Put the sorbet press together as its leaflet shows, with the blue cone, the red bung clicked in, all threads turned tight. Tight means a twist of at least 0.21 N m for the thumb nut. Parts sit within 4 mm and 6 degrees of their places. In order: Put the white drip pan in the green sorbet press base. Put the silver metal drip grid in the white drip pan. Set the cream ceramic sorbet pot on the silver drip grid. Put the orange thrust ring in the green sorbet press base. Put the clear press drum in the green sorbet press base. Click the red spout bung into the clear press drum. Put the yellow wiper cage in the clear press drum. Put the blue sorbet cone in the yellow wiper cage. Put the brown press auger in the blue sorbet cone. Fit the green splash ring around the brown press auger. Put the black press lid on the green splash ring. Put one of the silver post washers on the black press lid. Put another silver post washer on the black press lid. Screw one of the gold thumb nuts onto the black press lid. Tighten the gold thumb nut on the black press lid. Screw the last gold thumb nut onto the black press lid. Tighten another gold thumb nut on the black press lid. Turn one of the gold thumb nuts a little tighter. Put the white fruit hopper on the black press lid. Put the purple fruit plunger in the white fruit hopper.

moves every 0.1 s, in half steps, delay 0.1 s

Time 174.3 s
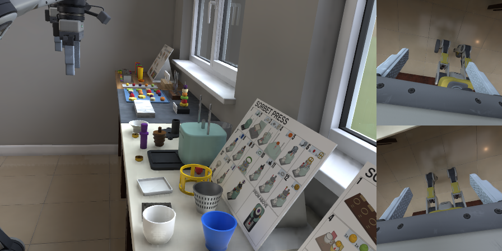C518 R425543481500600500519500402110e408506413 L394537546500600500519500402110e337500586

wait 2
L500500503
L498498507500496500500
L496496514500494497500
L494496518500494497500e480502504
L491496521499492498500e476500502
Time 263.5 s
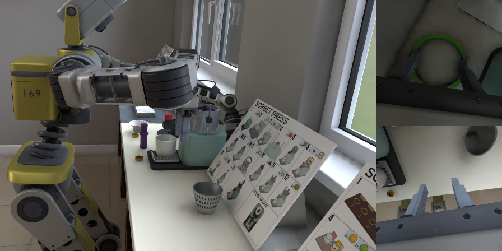C518 R501586482500600500529500404047e492534410 L561626555527582450412500453073e476566591

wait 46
L496486508
L493468516
L490440519500498500500
L490416516500496500500
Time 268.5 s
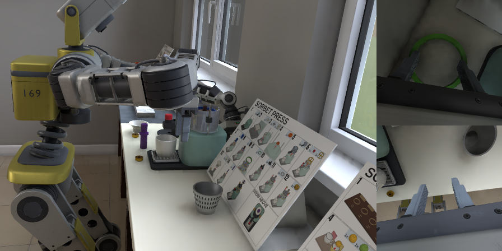C518 R501586482500600500529500404047e492534410 L560623556527582450412500452073e475564594

L495404507500486500500
L498404494500474500500e484442537
L498410491500466500500e483438533
L498416491498464501500e487442522
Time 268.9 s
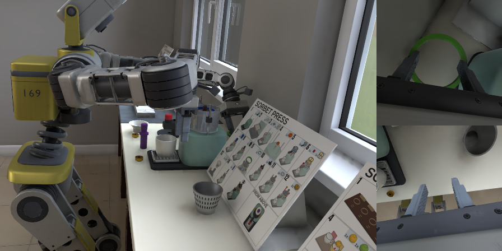C518 R501586482500600500529500404047e492534410 L558603558533582454418501443073e471553603

L497422490498464501500e492448512
L495424488500464500500e491448508
L489432491500464500500e490448506
L483438489498464501500e488448505
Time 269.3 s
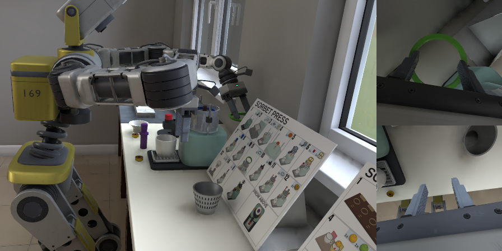C518 R501586482500600500529500404047e492534410 L558585556545582464437501423073e468541607

L474448488498464501500e485450504
L467456486500464500500
L460464484500464500500
L453472482498464501500
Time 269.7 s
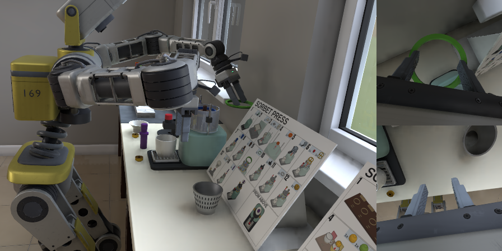C518 R501586482500600500529500404047e492534410 L552573553553582478460500408073e465530608

L445482481498464501500
L438490479500462500500
L434496477500462500500e491464489
L431498477500464500500e494464484
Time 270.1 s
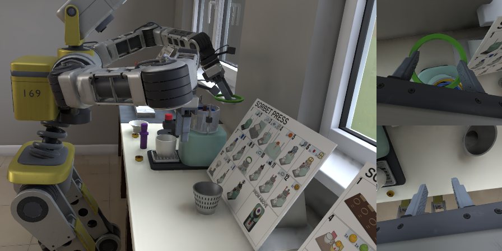C518 R501586482500600500529500404047e492534410 L540568549557582493488500401073e462522608

L428500477500464500500e499468480
L430502478498466501500e504472476
L450510484498474501500
L474518491500486500500
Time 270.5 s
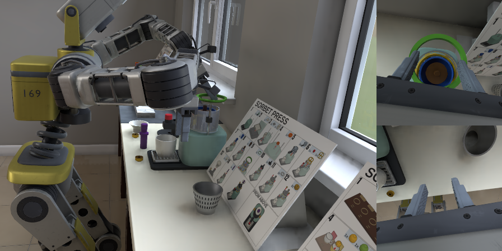C518 R501585482500600500529500404047e492534410 L526568544557582507511500401073e462515604

L489514496500494500500
hold
hold
hold
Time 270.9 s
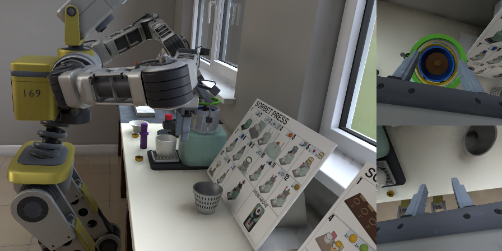C518 R501586482500600500529500404047e492534410 L520571543556582512521500402073e463514602

L502508499
L502516499
L500522500500500503500
L500524500
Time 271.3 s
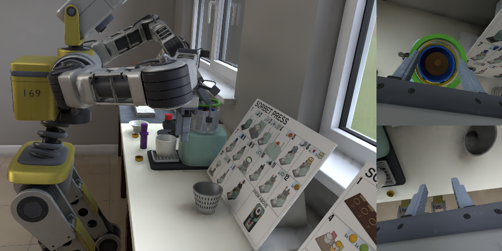C518 R501586482500600500529500404047e492534410 L521573542556582512521500402073e463515602

L500520500
L499514498
L499508498
L500502500
